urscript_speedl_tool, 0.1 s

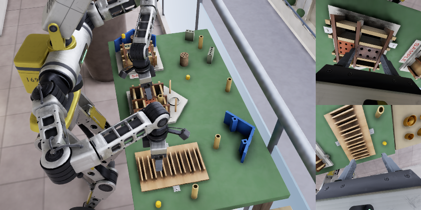R -16 941 625, 0 100 0, 11 0 -99, 76. L -59 1026 1020, 12 99 2, -20 0 98, 74. Base. Camera 1112, -1 74 67, 100 2 0

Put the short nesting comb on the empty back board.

speedl(in_tool([0.000, 0.000, 0.000, 0.00, 0.00, 0.00]), a=5) # right
rq_move(79) # right
speedl(in_tool([-0.009, 0.018, -0.038, 0.00, 0.00, 0.00]), a=5) # left
rq_move(69) # left
set_base([0.000, 0.000, 0.00])
